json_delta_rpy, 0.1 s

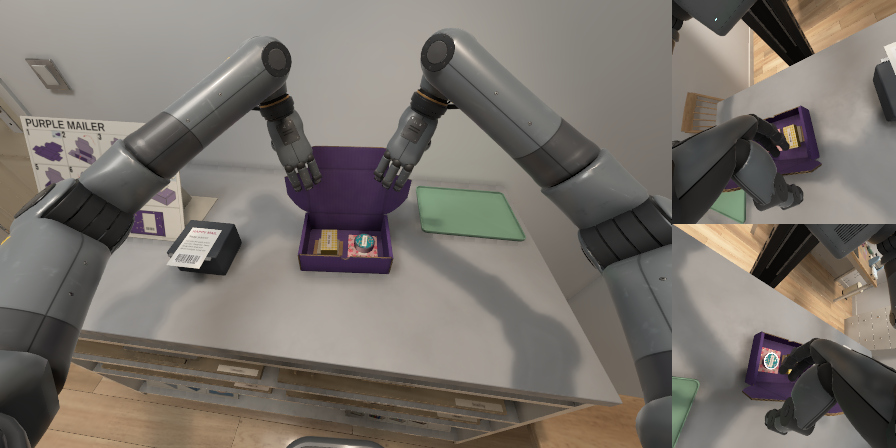R 620 -115 1063, 46 1 -89, -76 52 -38, 54, tips 17 12 123, 27 82 125, 6 82 125, -16 82 121. L 624 125 1049, 45 0 -89, 77 50 39, 54, tips 17 -12 124, 27 -81 125, 6 -82 125, -16 -82 121. Base. Camera 131 5 1386, 70 4 -71, 5 -100 0

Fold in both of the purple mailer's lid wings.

{"right": {"position": {"x": 0.6, "y": 0.5, "z": -0.2}}}
